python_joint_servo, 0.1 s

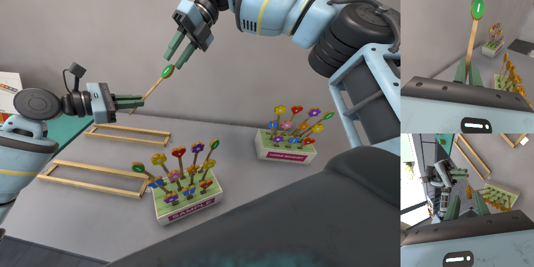R joints 124 31 -99 62 -31 84 15, 527 -119 445, -11 70 -70, 28 -65 -70, 34. L joints 65 23 -37 94 92 -59 -47, 531 4 340, 22 -94 -27, -95 -14 -28, 9. Torso joints 513. Base. Head -21 43. Camera 96 -30 575, 68 -26 -69, -36 -93 0
right.servo_j([2.163, 0.538, -1.733, 1.087, -0.545, 1.464, 0.267])
right.gripper.move(0.034)
left.servo_j([1.143, 0.410, -0.654, 1.646, 1.603, -1.021, -0.817])
left.gripper.move(0.009)
torso.move(0.513)
base.move(0.000, 0.000, 0.000)
head.move(-0.371, 0.759)

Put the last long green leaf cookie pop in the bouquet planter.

right.servo_j([2.142, 0.541, -1.736, 1.151, -0.559, 1.401, 0.284])
left.servo_j([1.146, 0.412, -0.652, 1.649, 1.606, -1.025, -0.814])
